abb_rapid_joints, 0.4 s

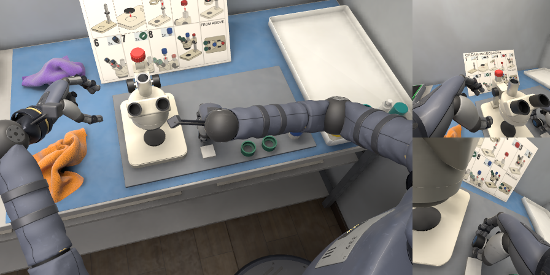R joints 52 14 -65 98 14 -109 99, 556 -46 842, 8 9 -99, 78 -63 0, 26, tips 15 24 124, 24 65 125, 7 66 125, -10 40 61, -21 40 55. L joints 60 34 -30 70 92 -69 0, 669 173 1035, -10 -65 -75, -89 40 -24, 56, tips 15 -11 124, 24 -82 126, 6 -83 126, -10 -40 66, -21 -39 60. Torso joints 651. Base. Camera 158 287 1671, 39 -34 -86, -63 -78 2
T_ROB_R: MoveAbsJ [51.9,13.9,-64.6,97.5,14.4,-108.6,98.5], vmax, fine, tool0;
T_ROB_R: g_MoveTo 26.1;
T_ROB_R: Set_thumb [15.1,24.4,124.3];
T_ROB_R: Set_index [24.4,65.3,125.2];
T_ROB_R: Set_middle [6.6,65.6,125.1];
T_ROB_R: Set_ring [-9.7,40.3,61.2];
T_ROB_R: Set_little [-20.8,39.7,55.4];
T_ROB_L: MoveAbsJ [59.8,33.8,-29.9,70.2,91.8,-69.1,-0.3], vmax, fine, tool0;
T_ROB_L: g_MoveTo 56.4;
T_ROB_L: Set_thumb [15.0,-11.1,124.3];
T_ROB_L: Set_index [23.8,-82.2,125.6];
T_ROB_L: Set_middle [6.2,-82.8,125.5];
T_ROB_L: Set_ring [-9.9,-39.9,65.8];
T_ROB_L: Set_little [-21.2,-38.9,59.5];
Set_torso [651.3];
Set_base [0.0,0.0,0.0];

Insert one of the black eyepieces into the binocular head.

T_ROB_R: MoveAbsJ [51.5,18.9,-60.8,110.0,15.8,-110.2,97.5], vmax, fine, tool0;
T_ROB_R: g_MoveTo 11.1;
T_ROB_R: Set_thumb [17.2,45.5,118.3];
T_ROB_R: Set_index [22.7,54.3,121.7];
T_ROB_R: Set_middle [6.1,55.2,121.2];
T_ROB_R: Set_ring [-9.7,41.2,57.5];
T_ROB_R: Set_little [-20.9,39.7,53.4];
T_ROB_L: g_MoveTo 56.6;
T_ROB_L: Set_thumb [15.2,-10.5,124.4];
T_ROB_L: Set_index [23.7,-82.8,125.6];
T_ROB_L: Set_middle [6.9,-82.7,125.5];
T_ROB_L: Set_ring [-9.9,-40.0,65.9];
T_ROB_L: Set_little [-21.1,-39.5,58.8];
